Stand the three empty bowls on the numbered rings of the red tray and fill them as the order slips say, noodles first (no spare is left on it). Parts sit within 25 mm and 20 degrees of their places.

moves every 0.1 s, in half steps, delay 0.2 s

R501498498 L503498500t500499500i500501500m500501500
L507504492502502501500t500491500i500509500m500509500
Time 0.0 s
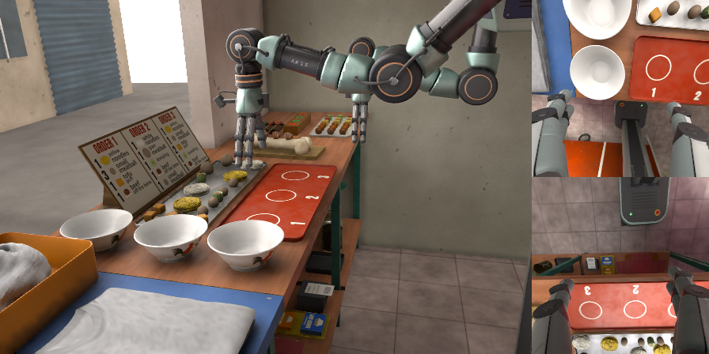C519 R564581582500600500473500404126t500425646i512574647m488574647e637548559 L488569503500600500527500596126t500575645i512426647m488426647e561526476

L510514482502508504500t500488500i500512500m500512500
L515526471505522510500t500489500i500511500m500511500
L520532464510540516500t500492500i500511500m500511500
L523534461512552523500t500494500i500511500m500511500
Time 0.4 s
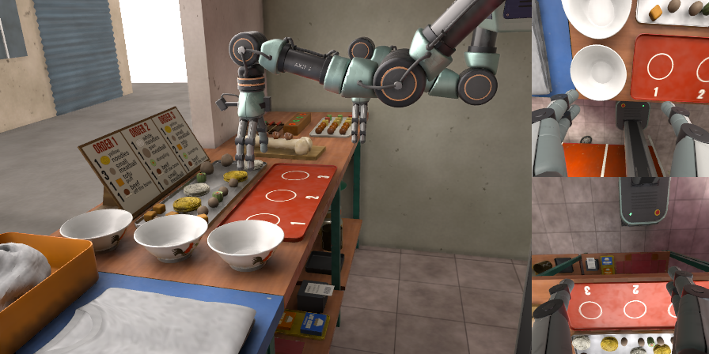C519 R564581582500600500473500404126t500425646i512574647m488574647e637548559 L489571501498600501532500595111t500565646i512436647m488436647e563528475

L523534461509560529500t500494500i500511500m500511500
R503498500 L521532463507560532500t500494500i500511500m500511500
L519532466505558534500t500493500i500511500m500511500
L520534464504558535500t500492500i500511500m500511500
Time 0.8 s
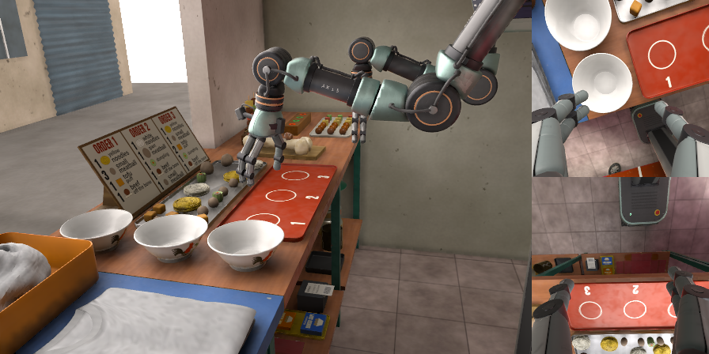C519 R564581581500600500473500404126t500425646i512574647m488574647e637548559 L492579493483598512566502575090t500557646i512449647m488449647e575538466

L520534464500558537500t500492500i500511500m500511500
L520532464497556540500t500491500i500512500m500512500
L522532466493556542500t500491500i500512500m500512500
L520534464492554543500t500491500i500512500m500512500
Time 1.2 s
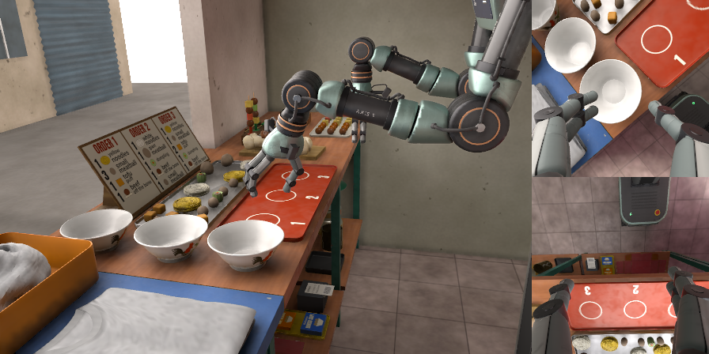C519 R564581582500600500473500404126t500425646i512574647m488574647e637548559 L496586486465590525588522542067t500547646i512463647m488463647e590545452

L519534466491552545500t500489500i500506500m500506500
L519536466486548546500t500488500i500504500m500504500
L517536467485546548500t500488500
L516534469485542548500t500493498i500507498m500507498
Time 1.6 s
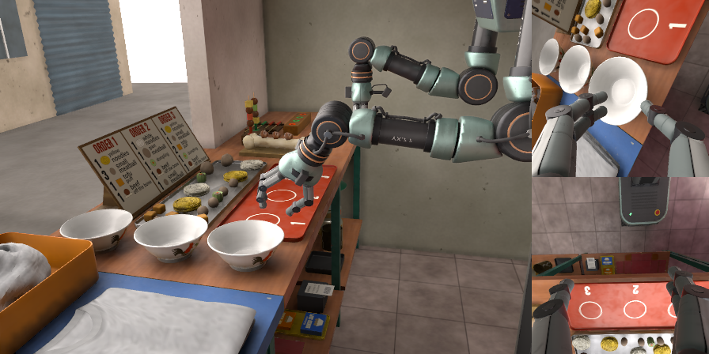C519 R565581581500600500473500404126t500425646i512574647m488574647e636548559 L499593479450579536585552504044t500535646i512474647m488474647e603547437

L514534472484538547500t500496500i500501500m500501500
L514534475485532539500t500498500
L510530479488522529500
L506528484492512519500
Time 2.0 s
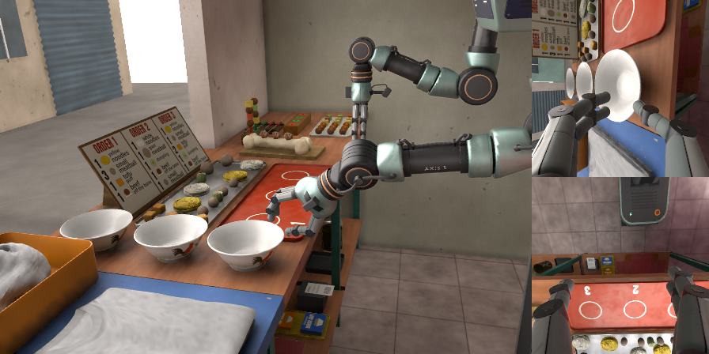C519 R564581581500600500473500404126t500425646i512574647m488574647e636548559 L502601473438564545560576474031t500526645i512478646m488478646e612545427

L499524492495506509500
L498514499497502503500
hold
hold
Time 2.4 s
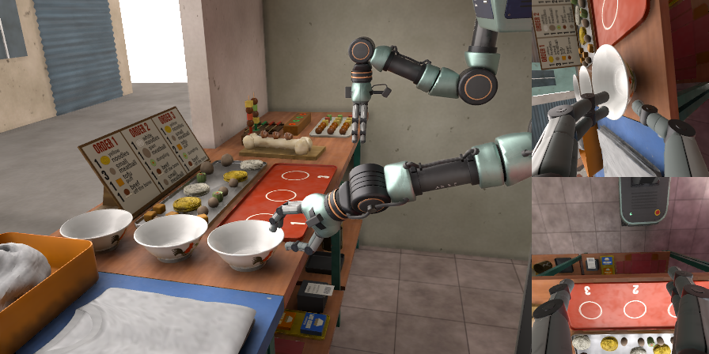C519 R564581581500600500473500404126t500425646i512574647m488574647e636548559 L502607470435559547548581466031t500525646i512477647m488477647e613544425

hold
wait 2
L504496501
hold
hold
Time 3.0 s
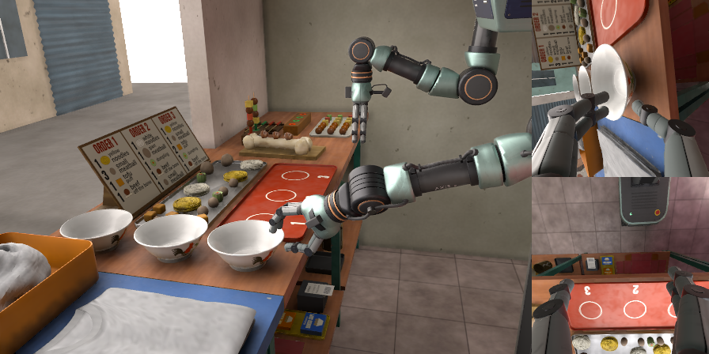C519 R564581581500600500473500404126t500425646i512574647m488574647e636548559 L502607470435559547548581466031t500525646i512477647m488477647e613544425

L502500501
L496508505502502501500
L489516509
L484526515
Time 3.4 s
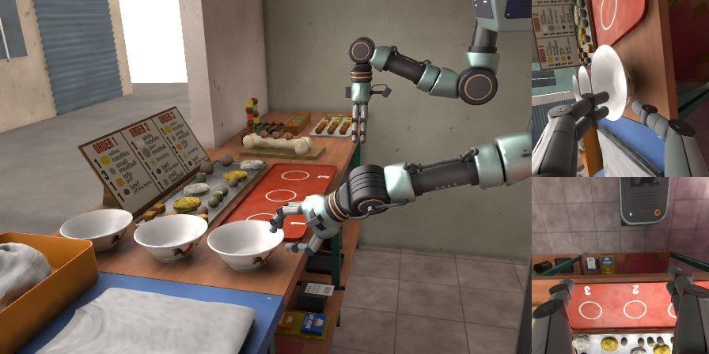C519 R564581581500600500473500404126t500425646i512574647m488574647e636548559 L503607470435559547548581466031t500525646i512477647m488477647e613544425

L480534517t500495500i500505500m500505500
L480534517i500506500m500506500
L483530514t500495500i500506500m500506500
L488522511t500495500i500506500m500506500
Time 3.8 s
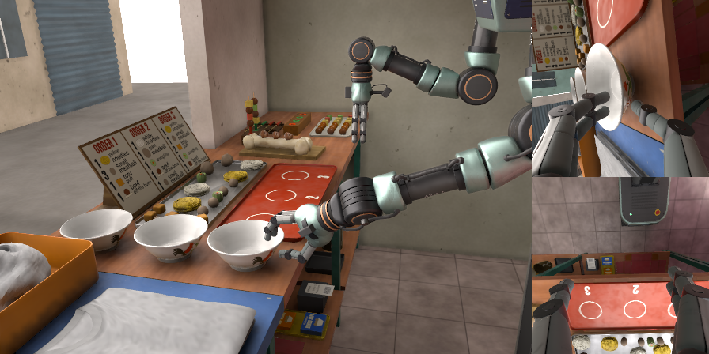C519 R564581581500600500473500404126t500425646i512574647m488574647e636548559 L498614473435558548547581466027t500523646i512479647m488479647e608546430

L493512505t500495500i500506500m500506500
L499504502t500495500i500506500m500506500
L502500501t500495500i500506500m500506500
Lt500495500i500506500m500506500
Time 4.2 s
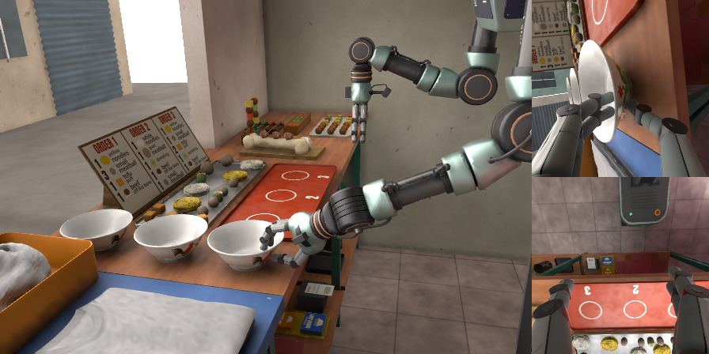C519 R564581582500600500473500404126t500425646i512574647m488574647e636548559 L496618475435559548548581466013t500516646i512486647m488486647e603546434

Lt500495500i500506500m500506500
Lt500494500i500506500m500506500
Lt500493496i500505497m500505497
Lt500484491i500512493m500512493
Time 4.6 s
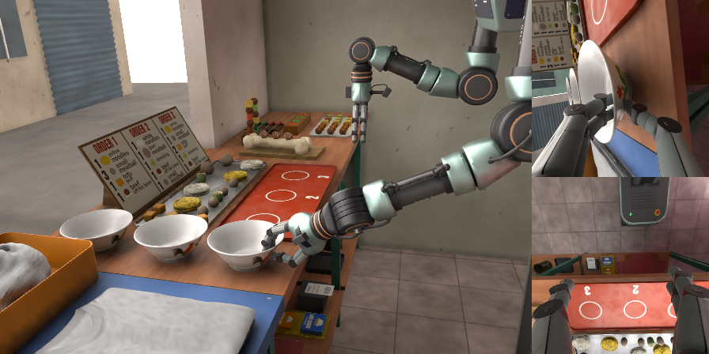C519 R564581581500600500473500404126t500425646i512574647m488574647e636548559 L496618475435559548548581466002t500512646i512492647m488492647e603546435

Lt500476485i500519489m500518489
hold
Li500519490m500518490
Lt500477487
hold
L502490501
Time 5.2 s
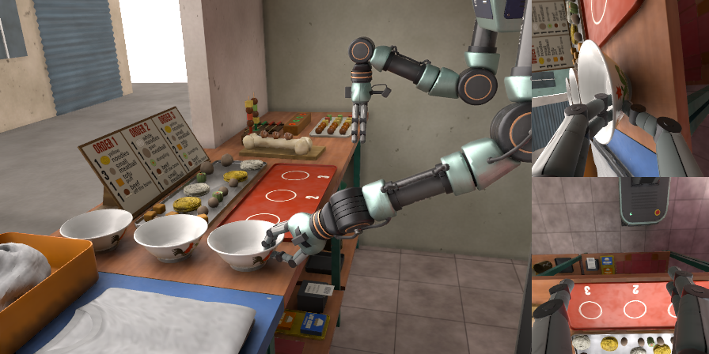C519 R564581581500600500473500404126t500425646i512574647m488574647e636548559 L496618476435559548548581466000t500509644i512494646m488494646e603546435

L502480501
L502466504
L504448514
L505436534500506503500
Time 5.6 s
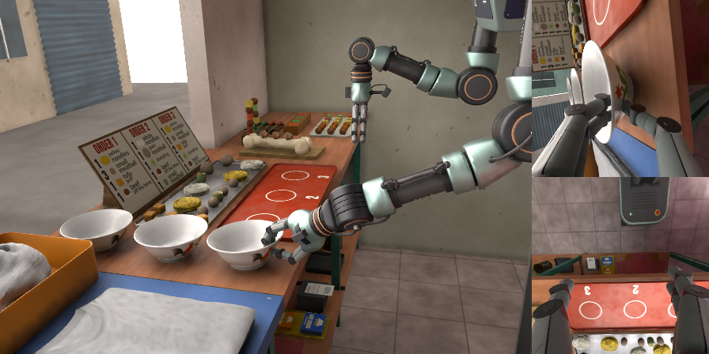C519 R564581581500600500473500404126t500425646i512574647m488574647e636548559 L496616476435559548548581466000t500509644i512493646m488494646e604546434

L506436561500514503500
L506448585502518501500t500479488i500522488m500521489
L506468600502522501500
L508486607502524501500
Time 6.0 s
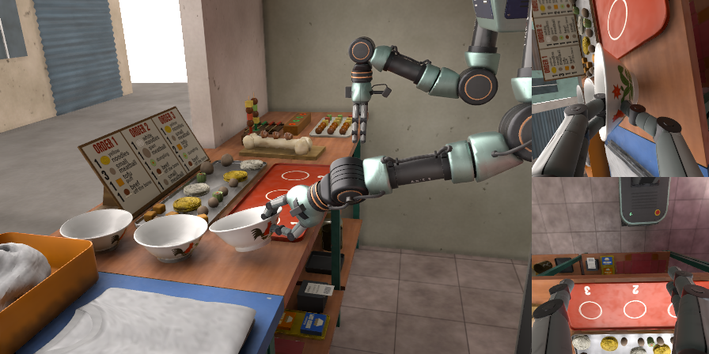C519 R565581581500600500473500404126t500425646i512574647m488574647e636548559 L497604485438559552545581462000t500508644i512492647m488493647e607547435

L509498606502524501500
L509506600502524501500
L508516592502522501500
L509528576502518501500
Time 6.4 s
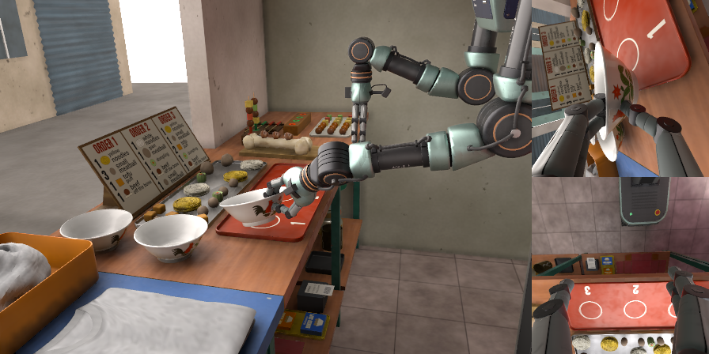C519 R564581582500600500473500404126t500425646i512574647m488574647e636548559 L498603508448559562538581455000t500508644i512492647m488493647e604548449

L506538561502512501500
L506542539
L504538520t500480489
L503532508500500500500
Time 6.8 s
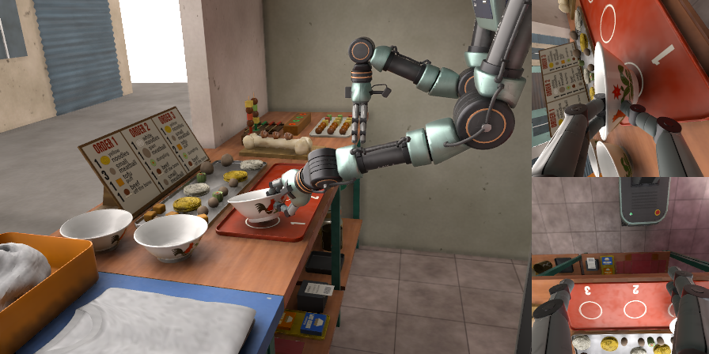C519 R564581582500600500473500404126t500425646i512574647m488574647e636548559 L499610523455558567533581452000t500508644i512492647m488492647e597546460

L503524503
L502514501t500489495i500511495m500510495
Lt500499500i500500501m500499501
Lt500501499i500498500m500498500
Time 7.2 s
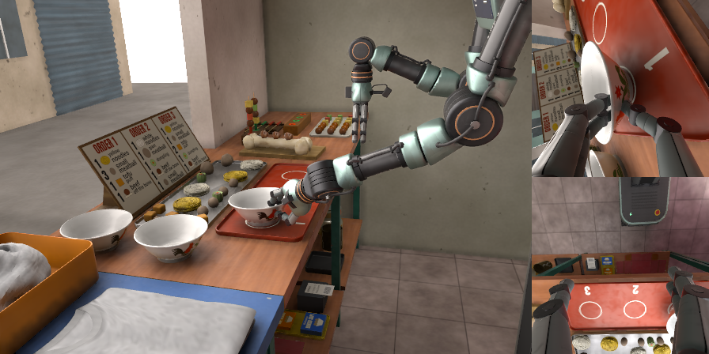C519 R565581581500600500473500404126t500425646i512574647m488574647e637548559 L500617525455558567533581452000t500509644i512493646m488494646e593545462

Lt500502499i500497500m500497500
Lt500503499i500496499m500496499
Lt500508500i500490500m500490500
Lt500510501m500490500
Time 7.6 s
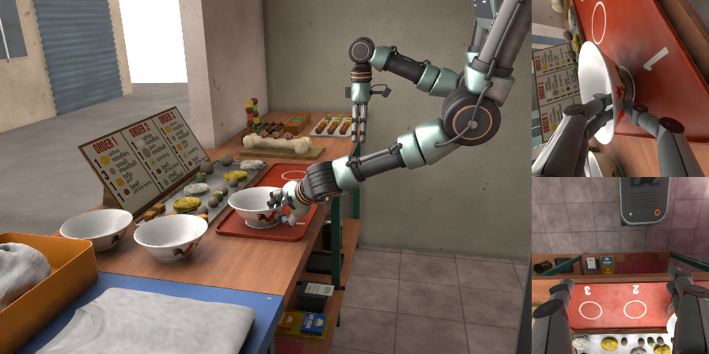C519 R564581582500600500473500404126t500425646i512574647m488574647e636548559 L499617525455559567533581452004t500512644i512491647m488491646e592545462

Lt500507501
Lt500502501i500497500
hold
hold
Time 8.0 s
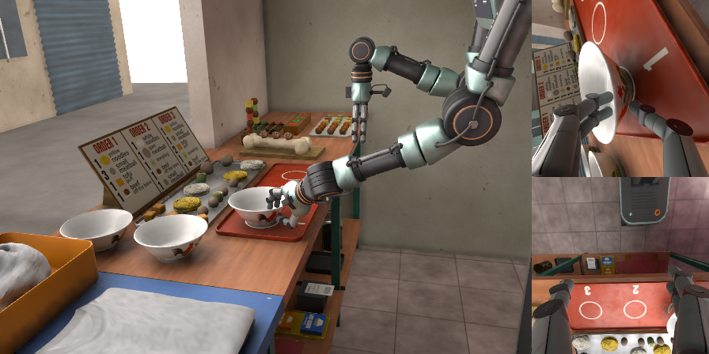C519 R564581582500600500473500404126t500425646i512574647m488574647e636548559 L499617525455559567533581452022t500521645i512481647m488481646e592545462

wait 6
L501498498
hold
hold
hold
L505488494
L509474484
L510454469
L510436458
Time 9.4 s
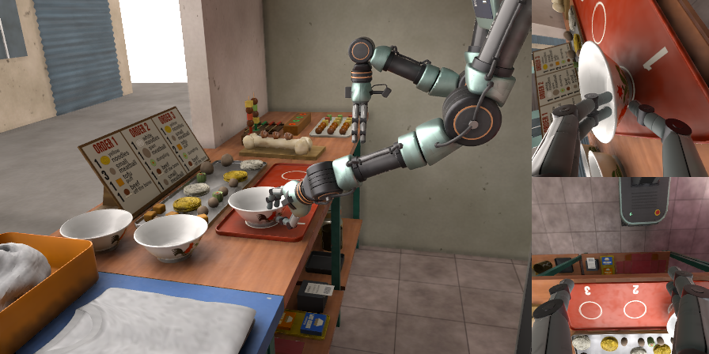C519 R564581582500600500473500404126t500425646i512574647m488574647e636548559 L500617525455558567533581452022t500520645i512481647m488481646e593545462

L505424449
L497420442
L490422441
L487426444
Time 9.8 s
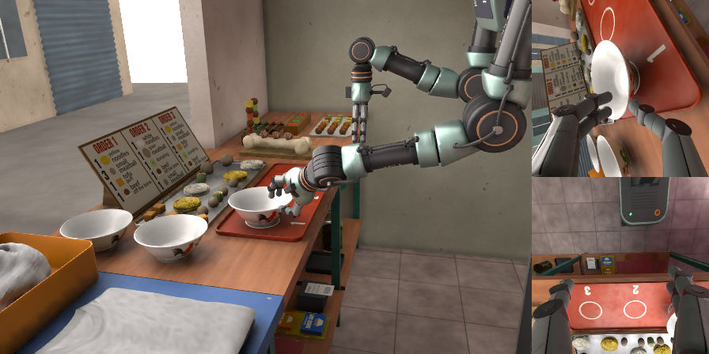C519 R565581582500600500473500404126t500425646i512574647m488574647e636548559 L501604517455559567533581451022t500520645i512481647m488481646e601547455

L489436454
L490446462
L494462474
L496474483
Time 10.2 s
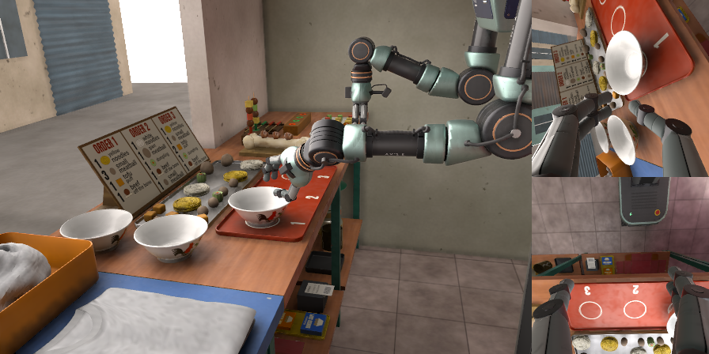C519 R564581581500600500473500404126t500425646i512574647m488574647e636548559 L498589505455559567533581451022t500520645i512481647m488481646e601547444

L499488492
hold
hold
hold
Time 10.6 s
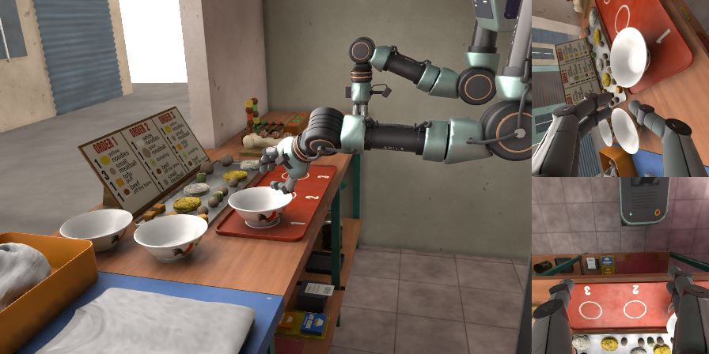C519 R564581581500600500473500404126t500425646i512574647m488574647e636548559 L497583501455559567533581452022t500520645i512481647m488481646e600547440

R503502500 L503502500
R503512500e500514500 L503512500e499514502
R503526500e498530499 L503526500e499530502
R503540500e500540500 L502538501e499540502
R500550500e502542501 L502548501e497542503
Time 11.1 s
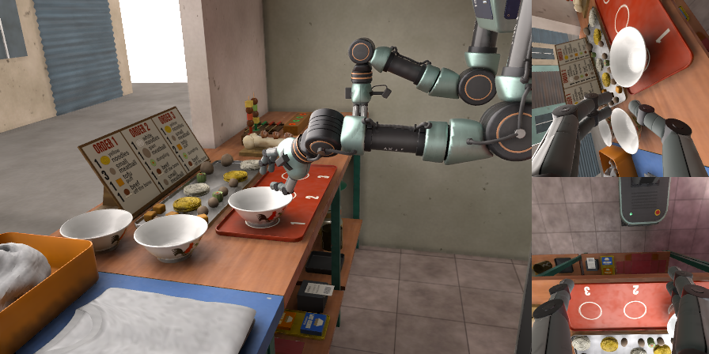C519 R565582581500600500473500404126t500425646i512574647m488574647e637549559 L497585501455559567533581452022t500520645i512481647m488481646e600548440

R500550500e502542501 L500550500e499542502
R503544500e500542500 L501544498e499542502
R503538500e500542500 L503536500e500542500
R503540500e500542500 L503540500e499542502
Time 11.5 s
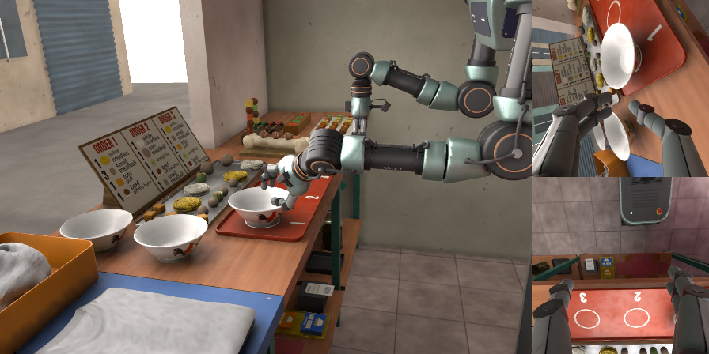C519 R564592581500600500473500404126t500425646i512574647m488574647e637557559 L497595501455559567533581452022t500520645i512481647m488481646e600557440

R503538500e499540502 L503538500e499540502
R503538500e497540500 L503538500e499540502
R501536498e497540500 L503536500e499540502
R500536500e497540500 L503536500e499540502
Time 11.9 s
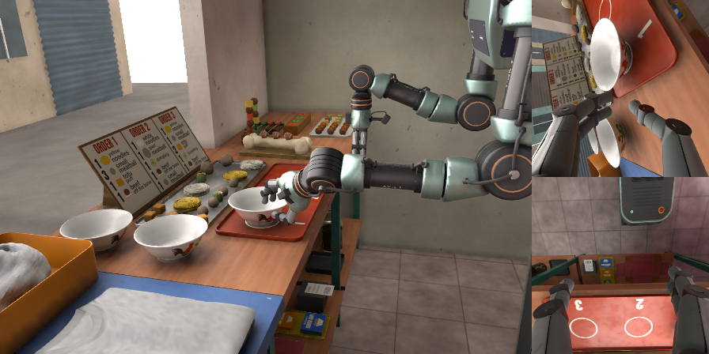C519 R565601581500600500473500404126t500425646i512574647m488574647e637566559 L497604501455558567533581452022t500520645i512481647m488481646e600565440

R502536501e497540500 L501536498e497540500
R503528500e496540502 L501528498e498540499
R503516500e494530500 L502516501e498530499
hold
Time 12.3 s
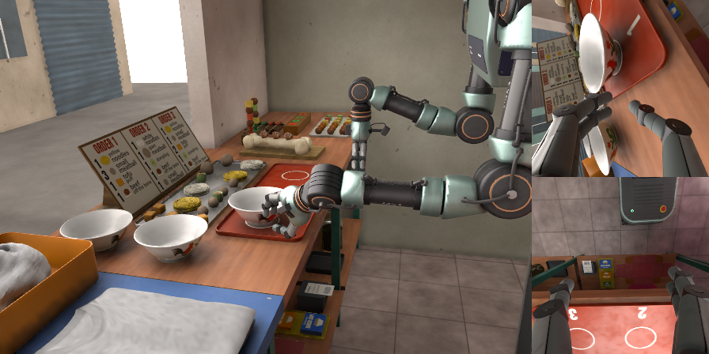C519 R564610581500600500473500404126t500425646i512574647m488574647e637575559 L497612501455559567533581452022t500520645i512481647m488481646e600574440

hold
hold
hold
hold
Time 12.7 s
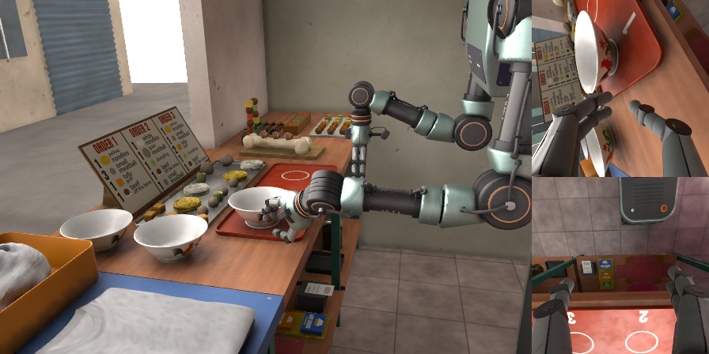C519 R564611582500600500473500404126t500425646i512574647m488574647e636579559 L497614501455559567533581452022t500520645i512481647m488481646e600578440

L490496494500498500500t500505500i500495499m500495500
L474490488500494500500
L453484481499484502500i500496500
L436480476499472502500
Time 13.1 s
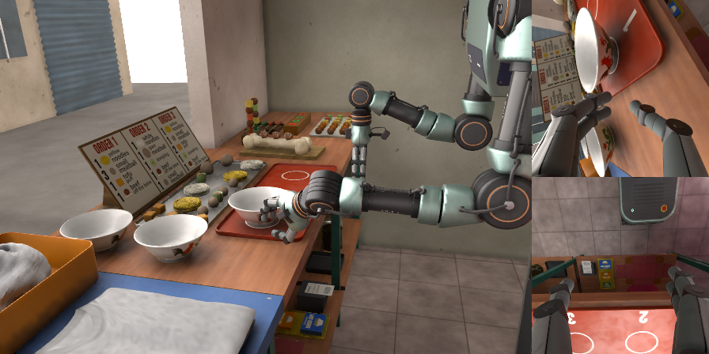C519 R565612582500600500473500404126t500425646i512574647m488574647e636579559 L496614500454559567533581452027t500523645i512479646m488479646e600578440

L424476472500462503500
L417474468503458505500
L415476469505458507500
L420482473505460510500
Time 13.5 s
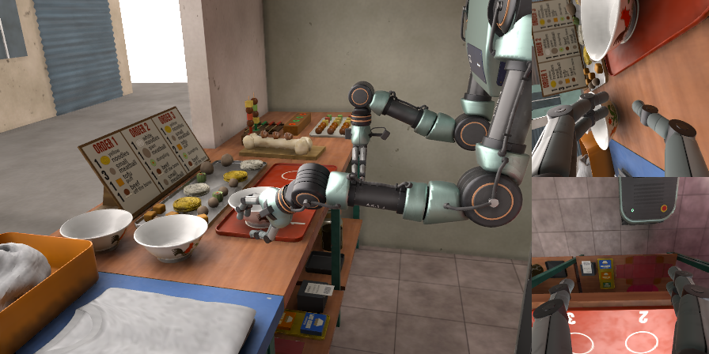C519 R565612581500600500473500404126t500425646i512574647m488574647e637579559 L481610494440558555542582460032t500525645i512476647m488476646e593577441

L432488478505468510500
L445494484506478508500
L464500493503488505500
L479506497502494501500
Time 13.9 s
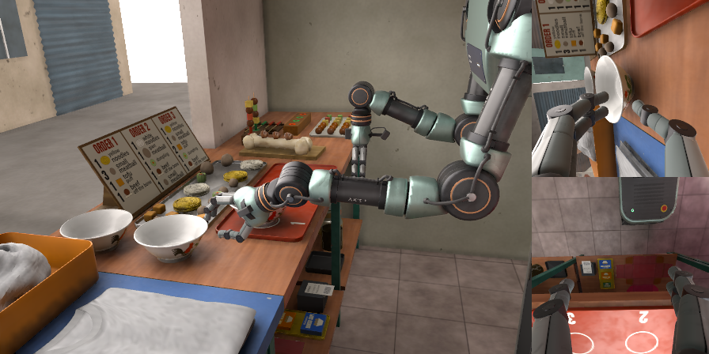C519 R565612582500600500473500404126t500425646i512574647m488574647e637579559 L464607489425552540545586475032t500525645i512476647m488476646e586575445

L493504499
L498500499
hold
hold
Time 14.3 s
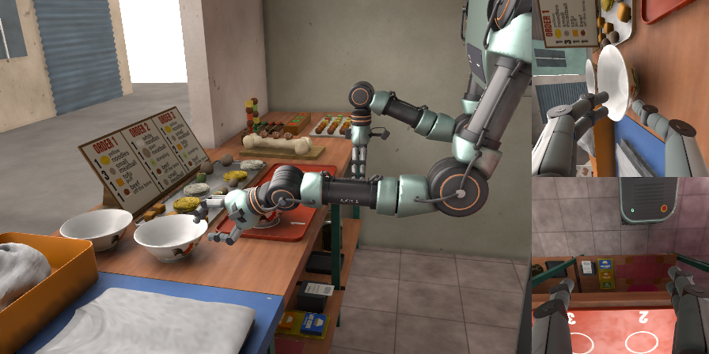C519 R565612581500600500473500404126t500425646i512574647m488574647e637579559 L459608488422550538545586478032t500525645i512476647m488476646e582574447

L497506503
L491518508
L482528511
L478534513499498502500t500496500i500504500m500504500
L478532513i500505500
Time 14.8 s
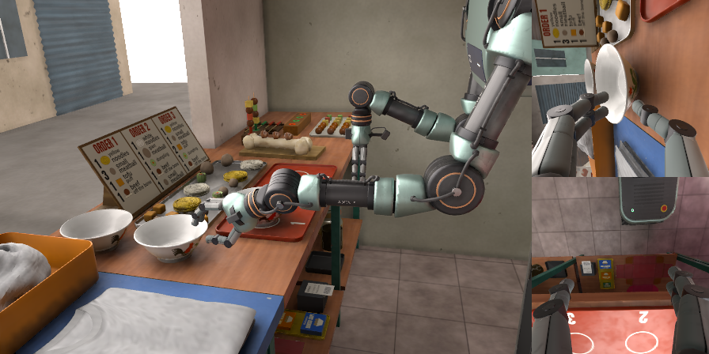C519 R565612581500600500473500404126t500425646i512574647m488574647e637579559 L457610489422550538545586478032t500525645i512476647m488476646e580573448

L482528511500500500500t500496500i500505500m500504500
L488518505t500496500i500505500m500504500
L493510502t500496500i500505500m500504500
L499504502t500496500i500505500m500504500
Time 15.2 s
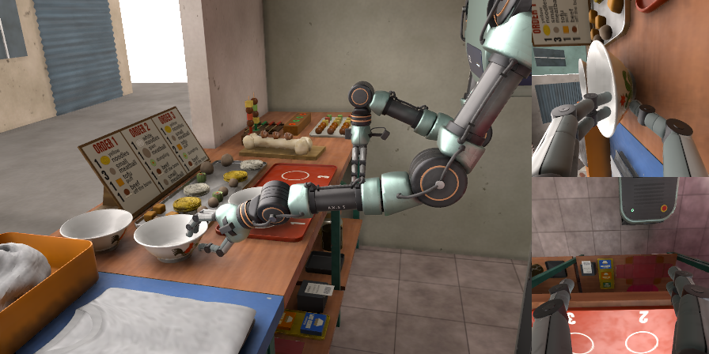C519 R564612582500600500473500404126t500425646i512574647m488574647e637579559 L452617492422550537545587478023t500521645i512481647m488480646e575571452

L502500501t500496500i500505500m500504500
Lt500496500i500505500m500504500
Lt500496500i500505500m500504500
Lt500496500i500505500m500504500
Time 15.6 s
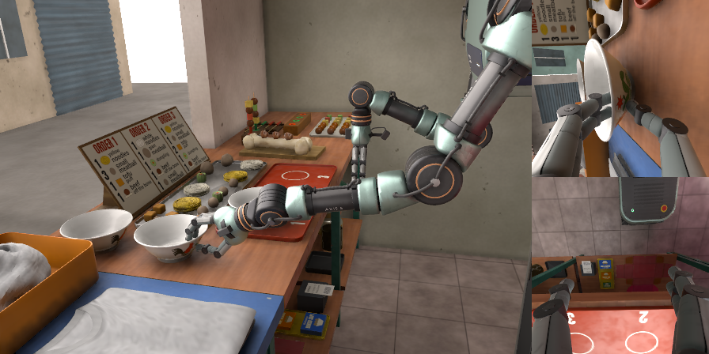C519 R565612581500600500473500404126t500425646i512574647m488574647e637579559 L452619492422550537545587478013t500516645i512487647m488485646e573570453

Lt500501500i500505500m500505500
Lt500501500i500505500m500505500
Li500505500m500505500
Li500500499m500505500
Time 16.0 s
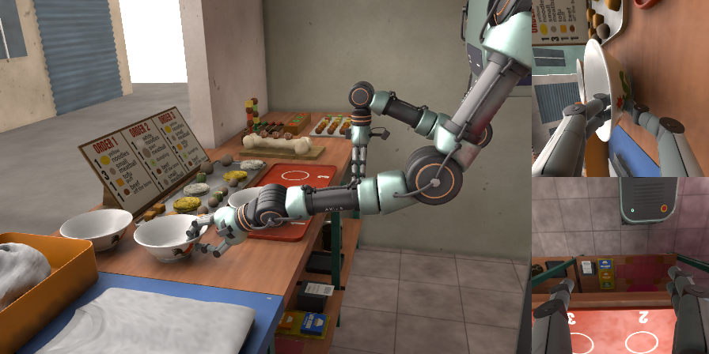C519 R565612581500600500473500404126t500425646i512574647m488574647e637579559 L452619492422550537545587478006t500514645i512492647m488490646e573570453

Lt500496499i500505498m500503499
L503496500t500486494i500512494m500510495
L503484500t500477489i500519491m500516491
L503466500t500476486i500520489m500518490
L501438498t500476487i500520489
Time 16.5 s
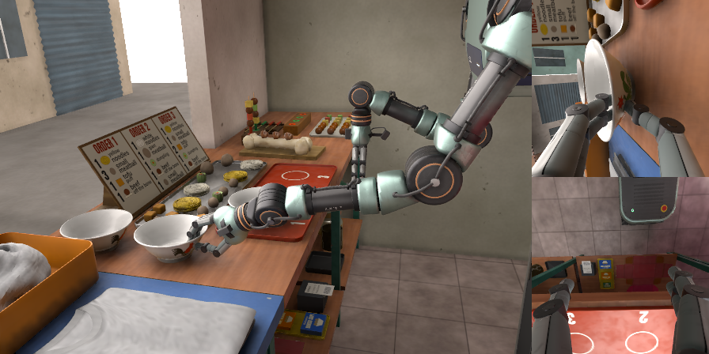C519 R564612582500600500473500404126t500425646i512574647m488574647e637579559 L452618492422550537545586478002t500513645i512495646m488494646e573570453

L501418498i500521489m500518490
L503416500t500478489i500522488m500520490
L504426501
L502448501
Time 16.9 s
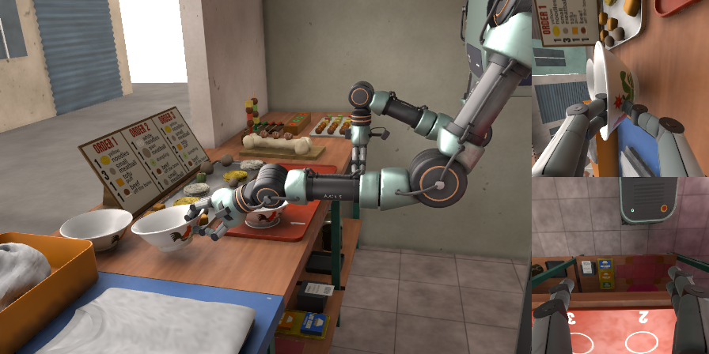C519 R565612581500600500473500404126t500425646i512574647m488574647e637579559 L452606492422551537546586478001t500511644i512494647m488493646e574571451

L500466500
L502482501
hold
hold
